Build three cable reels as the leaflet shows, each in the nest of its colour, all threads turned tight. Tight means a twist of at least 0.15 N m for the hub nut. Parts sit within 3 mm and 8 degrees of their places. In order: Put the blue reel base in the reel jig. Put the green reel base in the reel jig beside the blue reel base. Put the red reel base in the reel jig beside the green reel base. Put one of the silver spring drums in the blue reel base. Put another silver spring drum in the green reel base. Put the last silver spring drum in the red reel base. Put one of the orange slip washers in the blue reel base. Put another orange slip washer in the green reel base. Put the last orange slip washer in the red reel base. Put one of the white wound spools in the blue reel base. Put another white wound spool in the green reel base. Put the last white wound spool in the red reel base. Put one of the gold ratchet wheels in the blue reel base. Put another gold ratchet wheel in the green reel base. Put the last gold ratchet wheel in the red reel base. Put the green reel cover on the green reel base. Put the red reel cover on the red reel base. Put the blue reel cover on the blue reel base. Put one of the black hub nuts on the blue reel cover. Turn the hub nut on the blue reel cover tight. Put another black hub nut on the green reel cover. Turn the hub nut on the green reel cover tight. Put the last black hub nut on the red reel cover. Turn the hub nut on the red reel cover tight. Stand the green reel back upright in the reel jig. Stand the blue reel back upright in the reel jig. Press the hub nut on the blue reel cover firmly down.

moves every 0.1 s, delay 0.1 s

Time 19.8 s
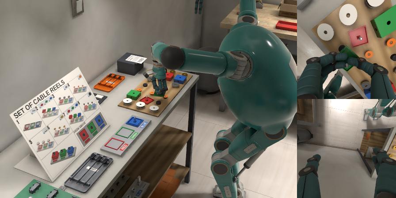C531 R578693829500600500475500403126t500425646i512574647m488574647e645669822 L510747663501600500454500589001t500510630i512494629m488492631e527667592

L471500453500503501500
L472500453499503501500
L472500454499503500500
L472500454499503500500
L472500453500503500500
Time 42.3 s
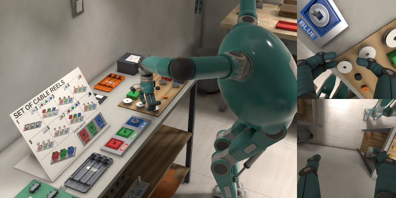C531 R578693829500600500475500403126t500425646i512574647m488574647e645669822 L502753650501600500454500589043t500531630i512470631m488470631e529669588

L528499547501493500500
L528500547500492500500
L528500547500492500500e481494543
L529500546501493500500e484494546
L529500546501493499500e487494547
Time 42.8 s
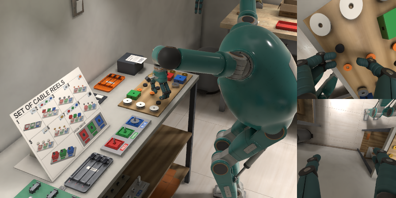C531 R578693829500600500475500403126t500425646i512574647m488574647e645669822 L519753678500600500442500581043t500531630i512470631m488470631e518666609

L529500546501493499500
L528500546500493500500
L527500544500493500500
L524502539500494500500
L518504528501496500500
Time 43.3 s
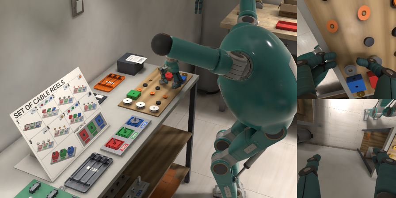C531 R578693829500600500475500403126t500425646i512574647m488574647e644669822 L532753700500600499433500574043t500531630i512470631m488470631e514666637

L511504518501497500500
L505503509
hold
L500500500
hold
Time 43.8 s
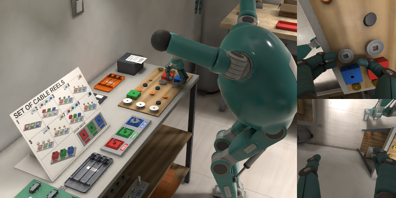C531 R578693829500600500475500403126t500425646i512574647m488574647e645669822 L536754707500600500430500571043t500531630i512470631m488470631e515667642

L500501499500501500500
L500505499500504500500
L500510498500507500500e499503501
L500511498
L500509499500502500500t500495500i500505500m500505500
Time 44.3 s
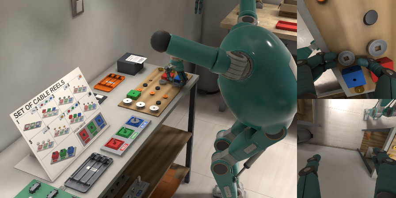C531 R578693829500600500475500403126t500425646i512574647m488574647e645669822 L536758707500600500435500576043t500531630i512470631m488470631e514668643

L500506500t500494500i500511500m500511500
Li500506500m500505500
L500501500i500506500m500505500
Lt500501499i500501499m500501499
Lt500498498i500503498m500504498
Lt500495497i500504497m500505497
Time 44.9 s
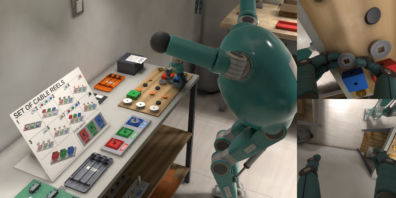C531 R578693829500600500475500403126t500425646i512574647m488574647e645669822 L536759707500600500435500576032t500527629i512478630m488477630e514669643

Lm500505498
Lt500493498i500505499m500506498
L500498500
L499490499
L497481495
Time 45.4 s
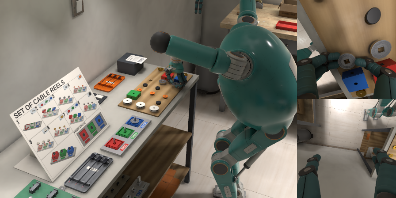C531 R578693829500600500475500403126t500425646i512574647m488574647e645669822 L536758706500600500435500576031t500526629i512479631m488477630e514668642

L489477482m500507498
L481478468
L475486458e505492449
L472494454e507497447
L471498453e510501448
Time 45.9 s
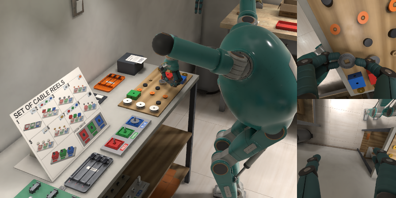C531 R578693829499600500475500403126t500425646i512574647m488574647e645669822 L526749689500600501435499576030t500526629i512479631m488477630e516664620

L471500453
L472501453
L471500452
L471500452
L471500453e521503464
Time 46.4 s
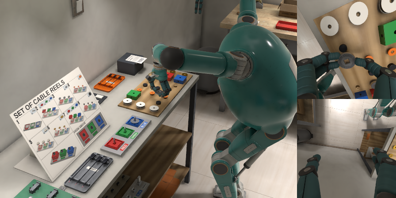C531 R578693829499600500475500403126t500425646i512574647m488574647e645669822 L509749661501600501435500576030t500526629i512479631m488477630e525667594

L472500453
L472500453
L472500452
L471500452
L471500453
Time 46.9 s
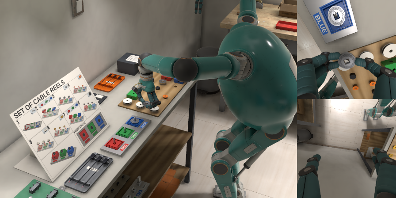C531 R578693829499600500475500403126t500425646i512574647m488574647e645669822 L494749635501600501435500576030t500526629i512479631m488477630e537670578

L471500453499501501500
L472500453e510501491
L472500454
L473500456
L476502460499500500500
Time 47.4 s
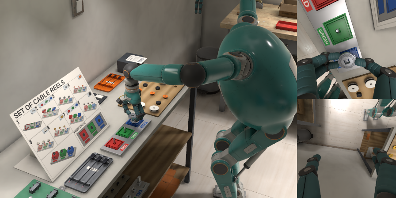C531 R578693829499600500475500403126t500425646i512574647m488574647e645669822 L481749612500600501436500577030t500526629i512479631m488477630e541672573

L482503470
L489504481
L495503491
hold
hold
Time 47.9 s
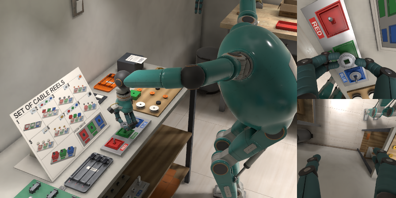C531 R578693829499600500475500403126t500425646i512574647m488574647e645669822 L475751602500600500436500577030t500526629i512479631m488477630e541673573

hold
L500501500500502501500
L500504499501504501500
L500507499
L500509500
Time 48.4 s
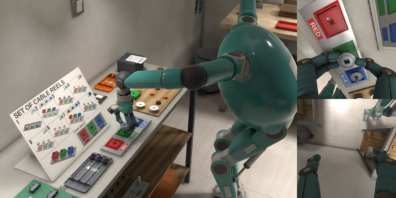C531 R578693829500600500475500403126t500425646i512574647m488574647e645669822 L475753602499600501439499579030t500526629i512479631m488477630e541674573

L500511501
L501512500
L500510500
L500507500t500495498i500503499m500505498
L500504500t500498500i500501500m500502500
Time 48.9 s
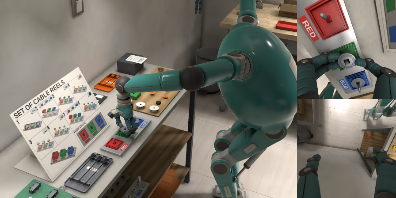C531 R578693829500600500475500403126t500425646i512574647m488574647e645669822 L475757602499600501439499579030t500526629i512479631m488477630e540675574

Lt500501500i500499500m500499500
Lt500502500i500498500m500498500
Lt500503499i500496500m500496500
Lt500504499i500495500m500495500
Lt500504500i500492500m500494501
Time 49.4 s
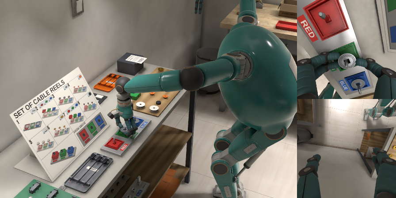C531 R578693829500600500475500403126t500425646i512574647m488574647e645669822 L475758602499600501439499579037t500530629i512476630m488475630e540675574

Lt500501500i500492500m500494501
Li500493500m500495501
Li500495501
Lm500496501
hold
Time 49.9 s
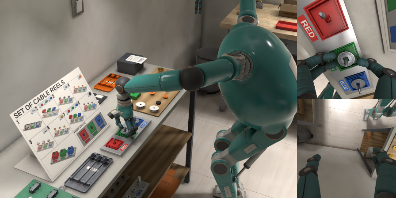C531 R578693829500600500475500403126t500425646i512574647m488574647e645669822 L475757602499600501439499579044t500531629i512469630m488469630e540675574

Lm500498501
Lm500502500
Li500499502
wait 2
L502495505
L505489512
L510488526i500501500e500491503
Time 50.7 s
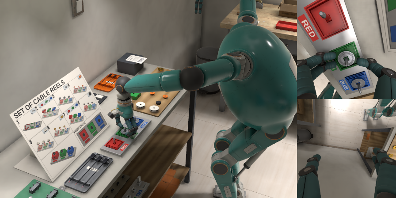C531 R578693829500600500475500403126t500425646i512574647m488574647e645669822 L476756604499600501439499579044t500531629i512469631m488470631e540674573

L515491539e496492506
L518495548500499500500i500502499
L520499549
L520500550
L520500550
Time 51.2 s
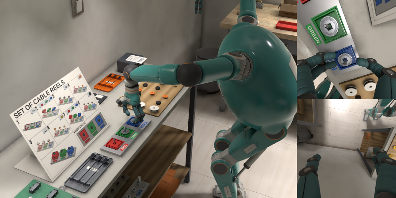C531 R578693829500600500475500403126t500425646i512574647m488574647e644669822 L485753626499600500438499578043t500531629i512470631m488470631e536672579

L520500550e482494522
L521499551500499499500
L521500550
L520501550
L520500550501499500500e481495534
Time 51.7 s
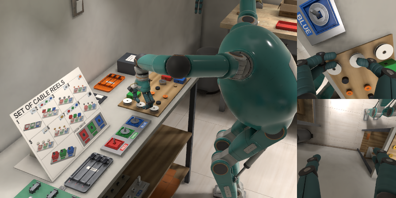C531 R578693829500600500475500403126t500425646i512574647m488574647e645669822 L496753654500600500437500578043t500531629i512470631m488470631e525670593

L520500550
L520500550
L520500550
L520500550e487497544
L520500550500499499500e489498547
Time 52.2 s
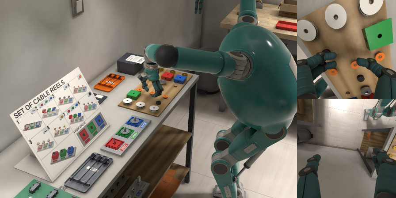C531 R578693829500600500475500403126t500425646i512574647m488574647e645669822 L507753684499600500437500577043t500531629i512470631m488470631e516668615

L521500550e492499548
L520500549501499500500e495501546
L519501546e498502544
L517501542e501501542
L513503531e501504531
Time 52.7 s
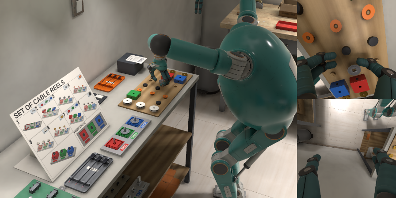C531 R578693829500600500475500403126t500425646i512574647m488574647e644669822 L517753709500600500435500576043t500531629i512470631m488470631e514668640

L508504519e501504520
L503503509
hold
hold
hold
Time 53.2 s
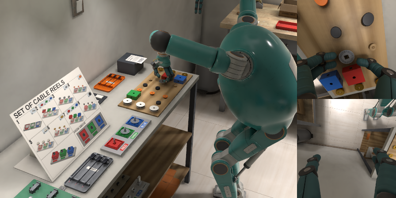C531 R578693829500600500475500403126t500425646i512574647m488574647e645669822 L519754715500600500435500576043t500531629i512470631m488470631e514669645

L500505500
L500510500
L500512500
L500509500t500495501i500504500m500504500
L500506500t500492501i500508500m500508500
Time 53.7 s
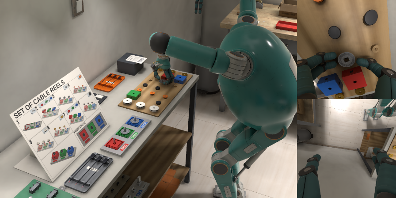C531 R578693829500600500475500403126t500425646i512574647m488574647e645669822 L519759715500600500435500576039t500528629i512472631m488472631e514671646

Lt500498500i500502500m500502500
L500501500t500499500i500503500m500502500
Lt500503500i500505500m500499500
hold
Lt500501500i500502500m500501500
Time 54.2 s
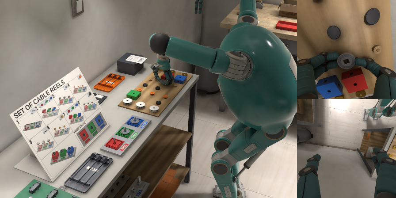C531 R578693829500600500475500403126t500425646i512574647m488574647e645669822 L519759715500600500435500576035t500528630i512479631m488474631e513672646

Lt500496499i500501499m500503499
Lt500495498i500501499m500504499
L500498500
L500490499t500497499i500502499m500503499
L498481495t500497499m500504499
